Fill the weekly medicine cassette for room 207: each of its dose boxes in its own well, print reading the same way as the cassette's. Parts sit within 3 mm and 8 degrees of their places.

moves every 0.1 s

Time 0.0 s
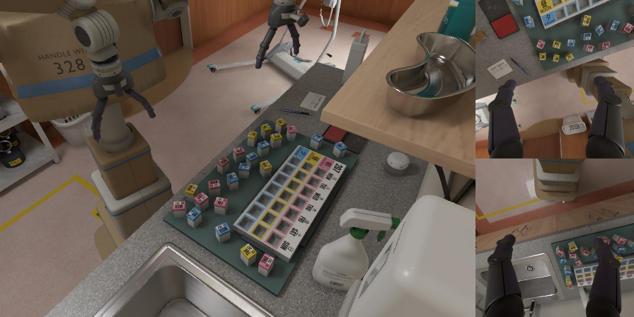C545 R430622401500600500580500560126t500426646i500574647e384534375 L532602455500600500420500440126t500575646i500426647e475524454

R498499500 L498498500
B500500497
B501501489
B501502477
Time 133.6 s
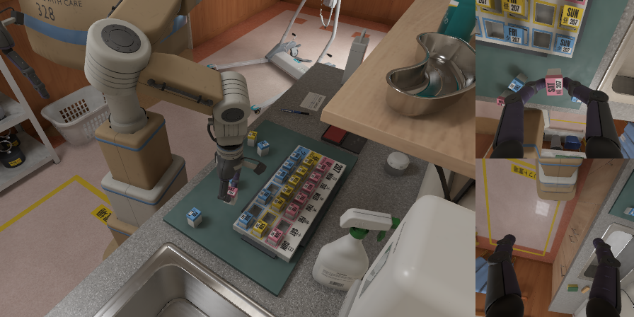C545 R378593397500600500593500464126t500426646i500574647e330516418 L499655371500600500453500412021t500519645i500481646e454558362

L526499496499555500500
L526498496499555500500e524503497
L528498494500556500500e528499497
L531498492500555500500e532498498
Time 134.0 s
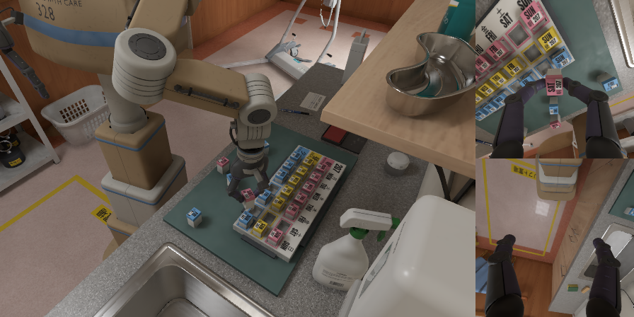C545 R378593398500600500593500464126t500426646i500574647e330515418 L510655368500600500404500471021t500519645i500481646e464560361

L539500487499556500500e538500500
L545502482499553500500e542505503
L543508482499544500500
L533513485500532499500
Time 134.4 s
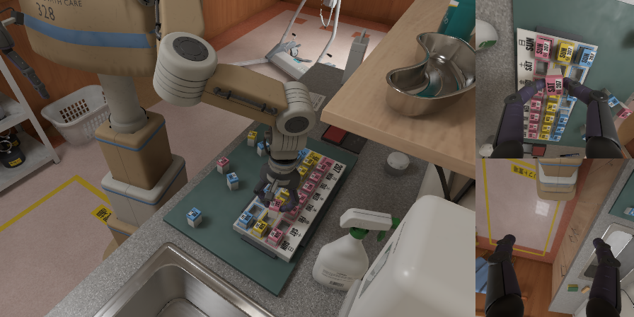C545 R378593397500600500593500464126t500426646i500574647e330516418 L527657361499600500410499543021t500519645i500481646e481563362

L518514492499518499500
L507512497499508500500
L500505501499502500500
hold
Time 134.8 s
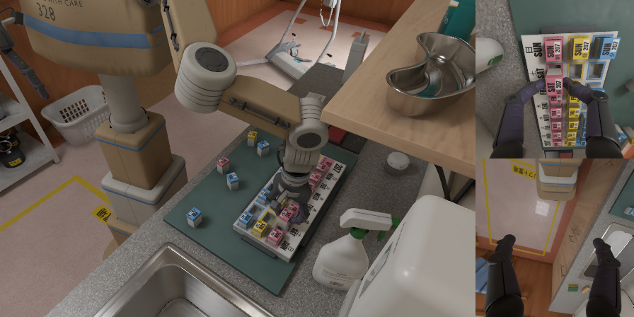C545 R378593397500600500593500464126t500426646i500574647e329516418 L532663358499600500418499558021t500519645i500481646e486567364

hold
L499499501
hold
L499503501
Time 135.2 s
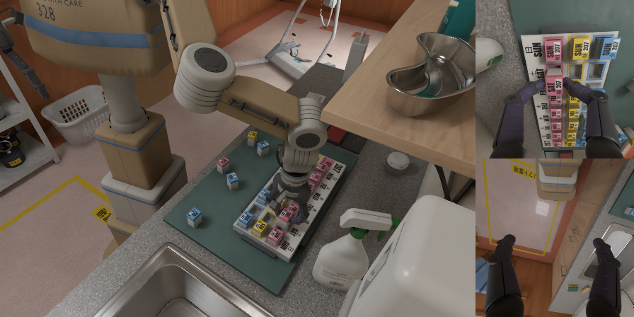C545 R378593397500600500593500464126t500426646i500574647e329516418 L532663358500600500418500557021t500519645i500481646e486567364

L499507502
L499508502
L499508502
L500510501
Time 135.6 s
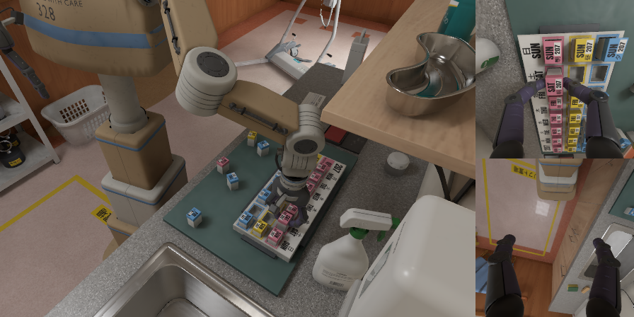C545 R378593397500600500593500464126t500426646i500574647e329516418 L532667358500600500418500557021t500519645i500481646e487570365

L500512501
L499508502
hold
hold
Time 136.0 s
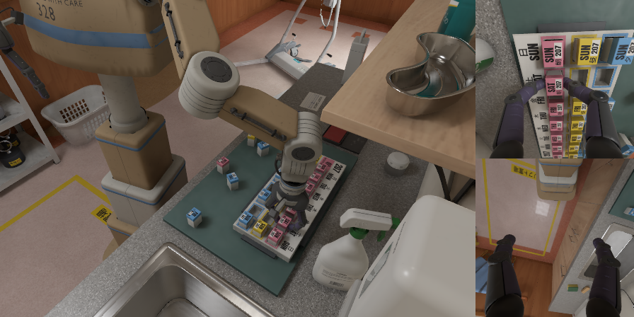C545 R378593398500600500593500464126t500426646i500574647e329516418 L532670358500600500418500557020t500519645i500481646e488572366

L500499501t500496499i500506498
L500498501t500501500i500501500
L500498501t500502500i500498500
L500497501t500504500i500496500
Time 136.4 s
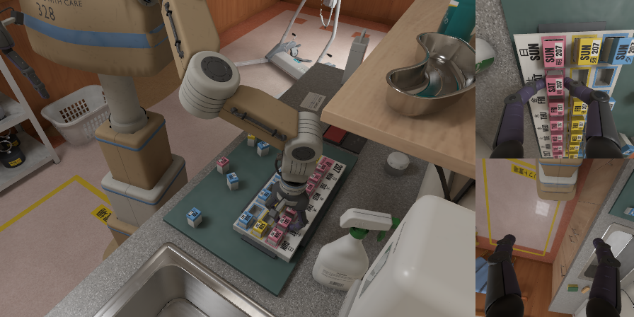C545 R378593398500600500593500464126t500426646i500574647e330516418 L532670358500600500418500557023t500521646i500480646e488572366

L500491501i500496500
L499483502
L495476506500497500500t500501500
L490475512501493501500t500501500i500499500
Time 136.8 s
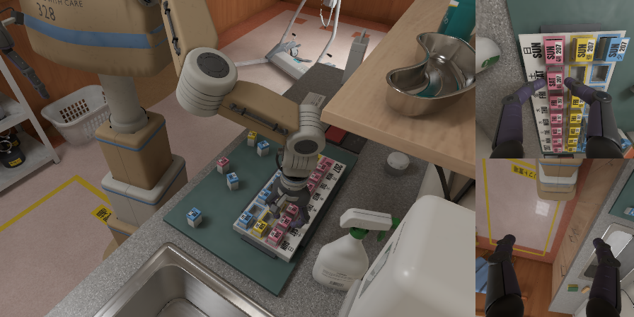C545 R378593397500600500593500464126t500426646i500574647e329516418 L532665359500600500417500556030t500524646i500477646e486569365

L480482523501484502500t500501500i500499500
L470492534502475503500t500501500i500499500e485493495
L464498543502469504500t500501500e485494496
L460499548501466505500i500499500e489494497
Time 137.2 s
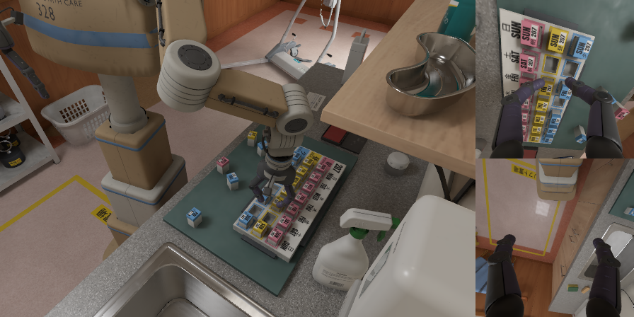C545 R378593397500600500593500464126t500426646i500574647e329515418 L521661371496600501404496527032t500525646i500476646e479565362

L458499549501464505500e499490498
L458499549501464506500e506493499
L461501545500468506500e510502501
L468503539500473504500e512509504
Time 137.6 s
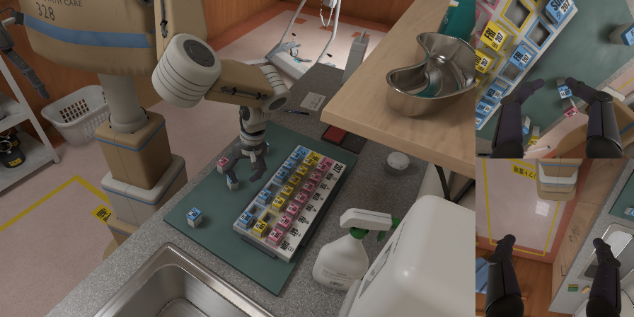C545 R378593398500600500593500464126t500426646i500574647e330516418 L505661390489599497403489479033t500525646i500475646e480563362

L478505527500481503500e510511505
L489506514500490502500
L495504507
hold
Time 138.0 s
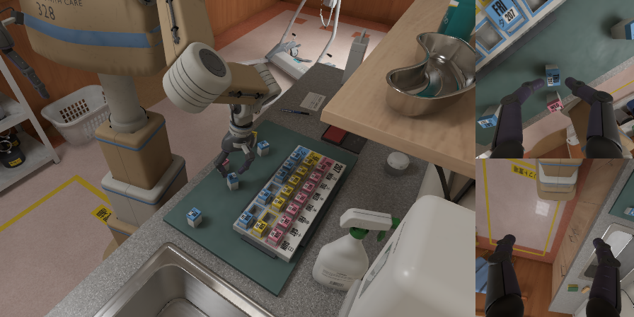C545 R378593398500600500593500464126t500426646i500574647e330515418 L498664398487599495409486461033t500525646i500475646e484567364

L499498502500500500500
hold
L500500501t500496500i500504500
L500510501
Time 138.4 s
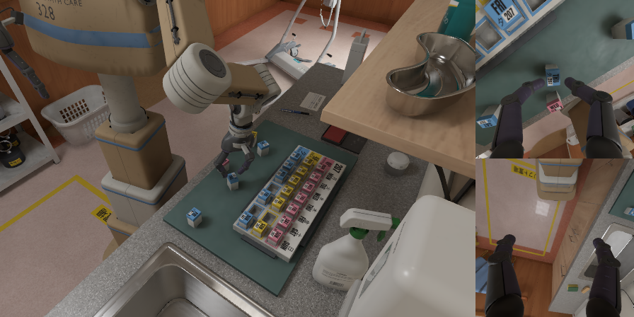C545 R378593398500600500593500464126t500426646i500574647e330515418 L498664398487599495409486461030t500523646i500477646e484567364

L500519502t500496500i500504500
L499518502t500496500i500504500
L499511501t500496500i500504500
Lt500501500i500501500
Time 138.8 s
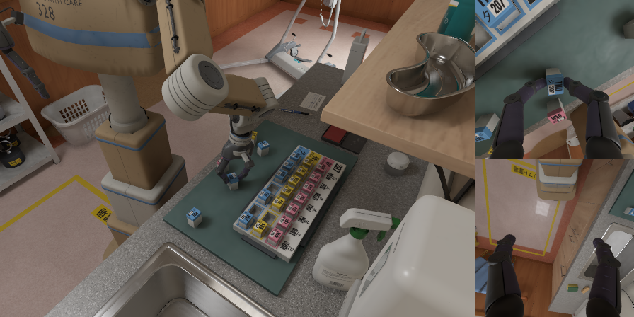C545 R378593397500600500593500464126t500426646i500574647e330515418 L498671398487599495409486461023t500520646i500480647e482573365

Lt500497499i500505498
L501492501500497500500t500494498i500510497
L504484501500491500500t500491497i500512496
L510470499499478500500
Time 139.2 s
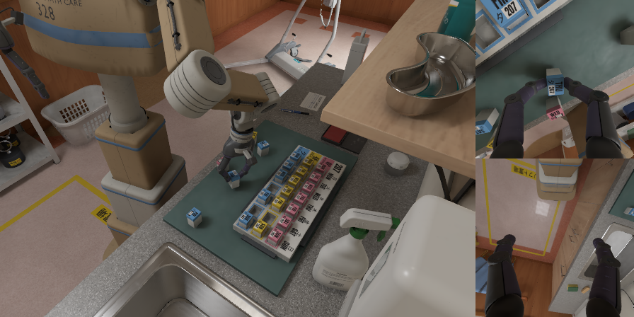C545 R378593397500600500593500464126t500426646i500574647e330515418 L500667398488599494413486452021t500519646i500481646e483571365

L516461498499466500500t500491497i500512496e532459497
L522467497500454500500e532459500
L524479497500446501500
L525490496500445500500
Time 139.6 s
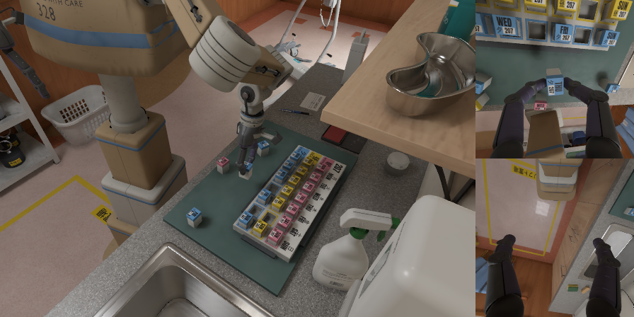C545 R378593398500600500593500464126t500426646i500574647e330516418 L509656395494599487463486408021t500519645i500481646e495557365

L526495496500444500500
L526498495500443500500e493500497
L526499495500442500500
L525499495500444499500
